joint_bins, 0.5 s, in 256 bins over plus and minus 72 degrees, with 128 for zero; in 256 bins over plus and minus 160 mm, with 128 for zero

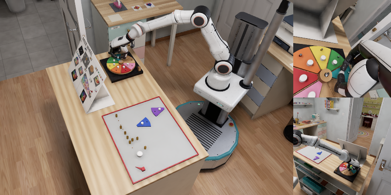R joints 67 31 90 9 24 -26, 377 -653 49, 1 -3 -100, 51 -86 3, 1, tips 26 49 154, 26 80 156, 9 64 89, -14 61 79, -31 60 72. Torso joints 464. Base. Camera 1360 394 1267, -52 -40 -75, -65 75 5

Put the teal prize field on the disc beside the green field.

128 126 128 126 129 130 17 128 120 129 127 137 128 128 127 130 128 128 128 128 128 128 128 128 128 128
